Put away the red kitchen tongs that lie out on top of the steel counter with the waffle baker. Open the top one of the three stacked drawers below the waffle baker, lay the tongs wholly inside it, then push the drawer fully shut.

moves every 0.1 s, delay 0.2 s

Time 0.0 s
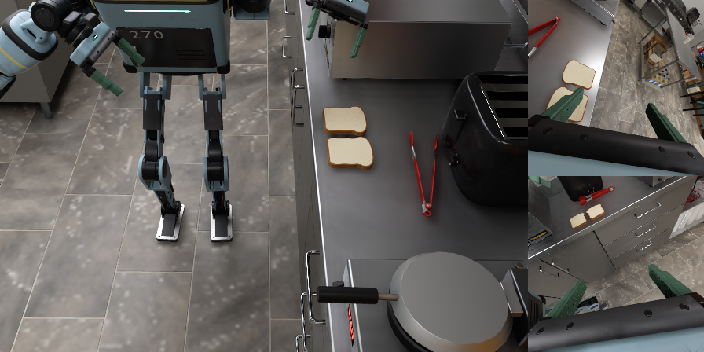C547 R423690511572567482472505404110e327706528 L542682530471563428408462503110e545634645

hold
R500497500 L500497500
R500490500e499489501 L500490501e501493502
R500481501499500500500e498479503 L500482501499500500500e503485503
R500473501e498472504 L500475501e503479503
R500472501499500500500e499471504 L500473501e503477502
R500474500e498472505 L500474500499500500500e504477502
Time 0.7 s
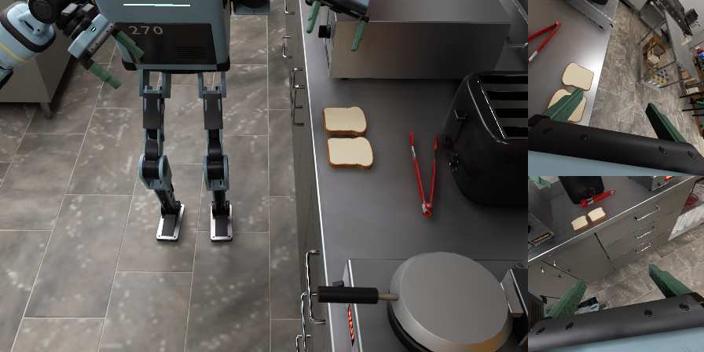C547 R423682511572566481472504404110e327698529 L542674530471562427408462504110e546628646

R500478500e498474507 L500478500e505477502
R500480500e497476509 L500480501e506477501
R500480500e497476510 L500480500e507476500
R500480500e498475511 L500480500e508474499
R500486499e497478514 L500485499501500500500e510473497
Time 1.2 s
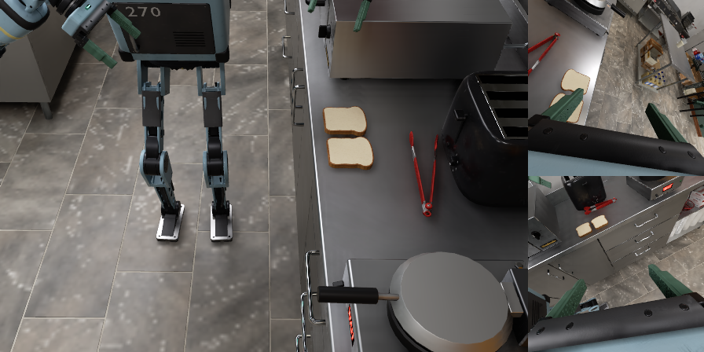C547 R423669511572566481472503404110e326683532 L542661531471561426408462504110e548616647

R500495499501500500500e496485514 L500493498502500500500e510478495
R500503499502500500500 L500501498
hold
L500500500
hold
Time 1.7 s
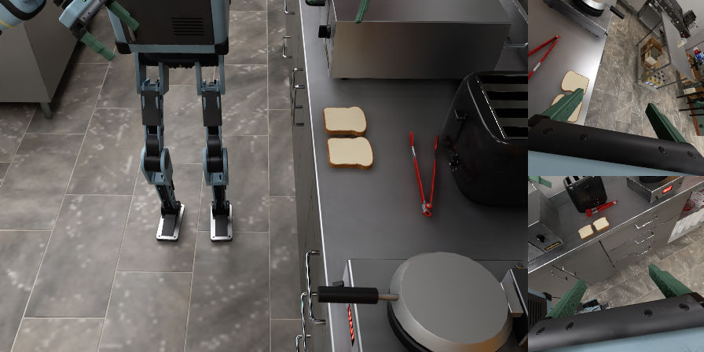C547 R423667511572567482472505404110e325678538 L542659530471563428408461503110e552607645

hold
R500499500 L500499500
L500500499500501500500
L501502499500502499500
L501505499499504498500
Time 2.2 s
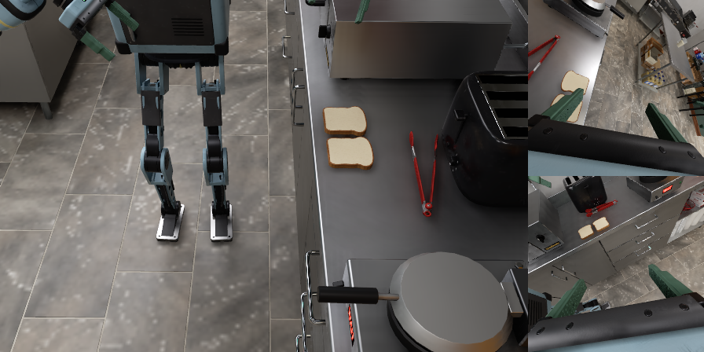C547 R423666511572567482472505404110e325677537 L542658530471563428408462504110e552608645

L502507498499505497500
L502509497499507496500
L502512496498509496500e516518494
L501515494498511495500e519523492
L501518493498513494500e519524489
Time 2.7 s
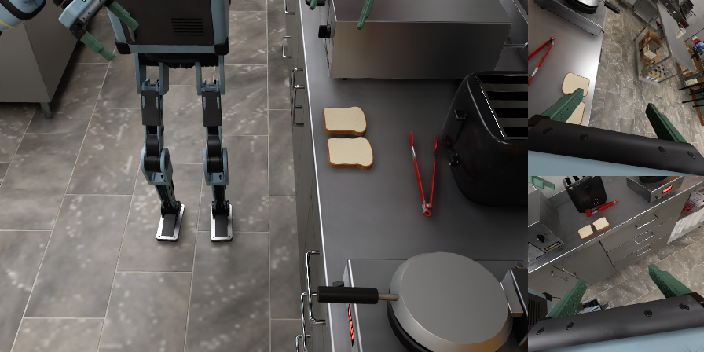C547 R423666511572567482472505404110e325677537 L542663528466563430407467515110e558613643

L500521492497514492500e519525486
L499522490497516491500e519526484
L497525488497517491500e520527479
L494529487497519490500e519530475
L492530485496521489500e518530472
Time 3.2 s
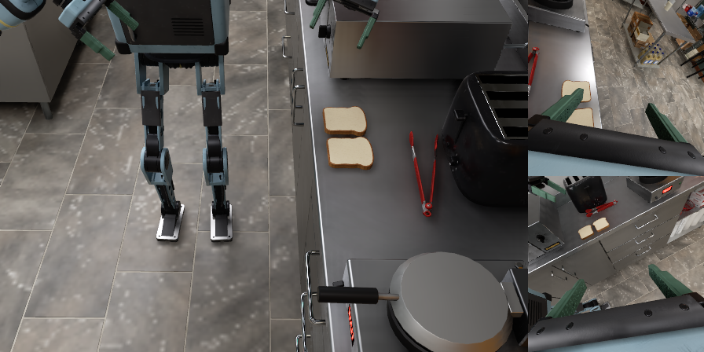C547 R423667511572567482472505404110e325677537 L542675524457565438411482543110e568627634

L489533484496522488500e516530467
L487532482495523486500e514529465
L484534481495525485500e512530461
L483533479495526484500e508525455
L481533478495527483500e505522452
